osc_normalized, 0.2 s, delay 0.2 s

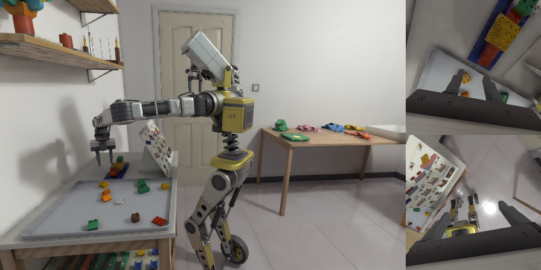R 345 -205 466, 0 0 -100, 0 -100 0, 110. L 479 413 109, 0 0 -100, -54 -84 0, 44. Base. Camera -448 936 503, 52 -82 -25, -84 -54 1

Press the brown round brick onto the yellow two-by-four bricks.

[0.000, 0.000, 0.000, 0.000, 0.000, 0.000, -1.00, -0.282, 0.091, 0.013, 0.003, -0.002, 0.000, 0.12, 0.000, 0.000, 0.000]
